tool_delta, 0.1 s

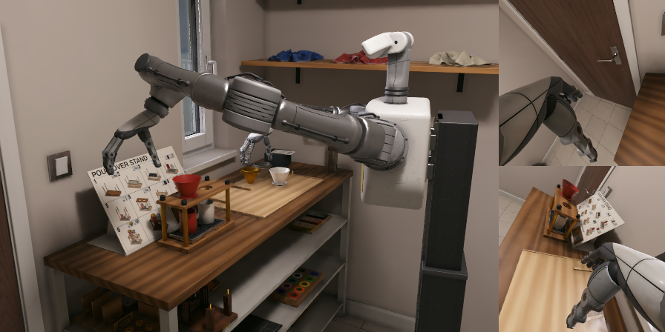R 34 522 1935, -1 100 -1, -88 -1 -47, 104, tips 9 -10 133, 25 112 135, 6 112 135, -11 113 132. L -303 334 1193, 0 100 0, 90 0 43, 104, tips 9 10 133, 25 -112 135, 7 -113 135, -11 -113 131. Base. Camera 1564, 0 27 96, 100 1 0

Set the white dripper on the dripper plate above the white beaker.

R472453513501500500500t500500500i500500500r500500500 L500500500500500500500 B500500500
